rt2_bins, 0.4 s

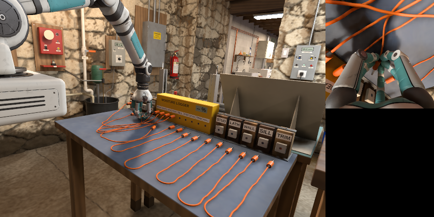R 666 217 775, 0 0 -100, -3 100 0, 14, tips 0 -15 144, 14 -4 144, 7 10 143, -7 16 145, -17 -9 145. Base. Camera 4 -519 1074, 72 65 -24, 68 -74 6

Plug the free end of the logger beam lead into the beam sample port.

0 100 147 157 128 128 136 255 128 128 128 127 128 128 128 128 128 129 127 128 128 128 128 128 128 128
